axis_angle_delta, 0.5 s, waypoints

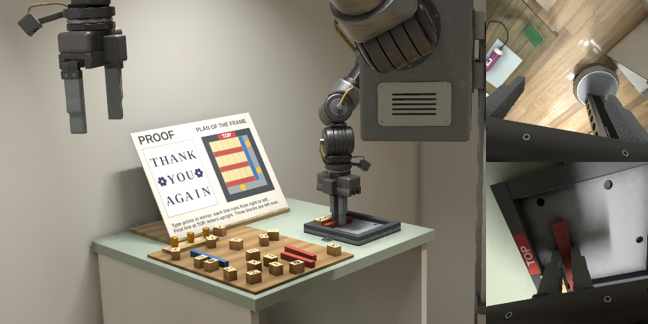R 277 -522 30, 1 0 -100, -84 54 -1, 13. L 461 469 456, 0 0 -100, 0 -100 0, 110. Camera -31 1496 621, 26 -94 -21, -97 -26 -4

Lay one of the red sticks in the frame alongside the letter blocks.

right position: 0.0 0.0 0.0; gripper: 2.8
left position: 0.0 0.0 0.0
